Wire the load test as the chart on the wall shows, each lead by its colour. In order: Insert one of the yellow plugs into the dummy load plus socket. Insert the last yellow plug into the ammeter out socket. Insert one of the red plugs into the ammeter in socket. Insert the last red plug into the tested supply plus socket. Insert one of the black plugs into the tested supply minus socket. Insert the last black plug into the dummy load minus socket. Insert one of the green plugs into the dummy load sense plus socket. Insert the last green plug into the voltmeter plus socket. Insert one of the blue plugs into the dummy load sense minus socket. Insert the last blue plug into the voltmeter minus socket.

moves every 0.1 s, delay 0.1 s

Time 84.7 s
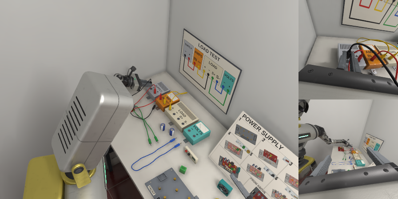C546 R547675330464507593584460536110e518719256 L503759532589538527529500404012e423732453

hold
hold
L501503498
L501506497
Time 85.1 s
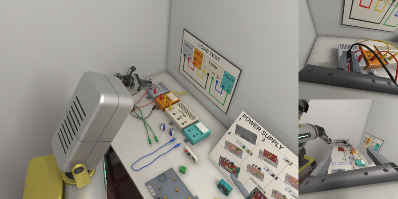C546 R547675330464507593584460536110e518719256 L503758532589538527529500404012e423732453

L501507498
L501507499
L500507500
L500506500
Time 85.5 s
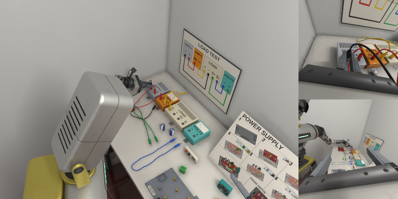C546 R547675330464507593584460536110e518719256 L504761531589538527528501404012e424734452

L500504500
hold
hold
hold
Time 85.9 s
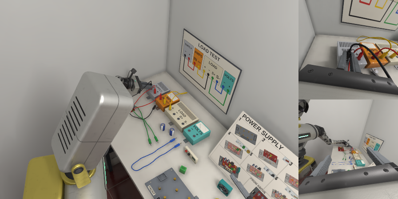C546 R547675330464507593584460536110e518719256 L504762531589537527529501404012e424734452

L499503500
hold
L499503500499500501500
L500511500499500502500
L500521500498500504500
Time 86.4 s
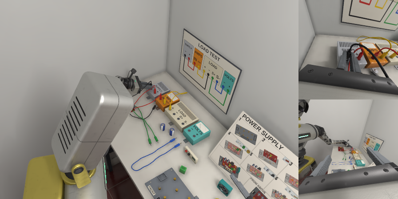C546 R547675330464507593584460536110e518719256 L504762531589537527528500404012e424734452

L501524500498500505500
L501525500498500506500
L500524500
hold
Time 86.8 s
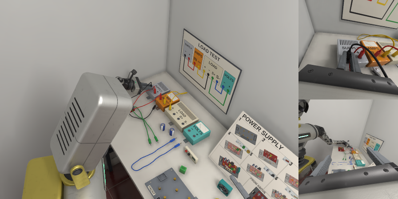C546 R546674329464507593584460536110e518719256 L504765531588539526528500404012e426733452

L500519500499500504500
L500513500499500502500
L499507500499500501500
L499502500500500500500
